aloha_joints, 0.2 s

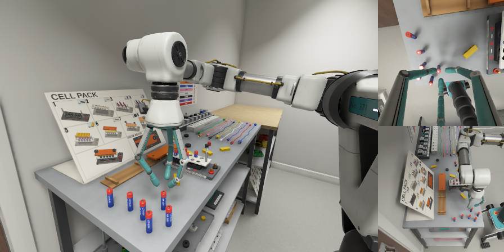R joints 103 17 -86 97 -84 96 37, 460 68 79, 0 -1 -100, -73 -69 1, 25, tips 0 -19 200, 16 9 199, -16 10 199. Torso joints 259. Base. Camera 278 393 325, 35 -90 -27, -93 -37 5
[1.797, 0.293, -1.504, 1.687, -1.460, 1.669, 0.645, 0.15, 0.000, -0.019, 0.200, 0.016, 0.009, 0.199, -0.016, 0.010, 0.199, 0.259, 0.000, 0.000, 0.000]

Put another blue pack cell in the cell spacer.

[1.789, 0.280, -1.506, 1.686, -1.469, 1.656, 0.656, 0.15, 0.000, -0.019, 0.200, 0.017, 0.009, 0.199, -0.017, 0.010, 0.199, 0.259, 0.000, 0.000, 0.000]
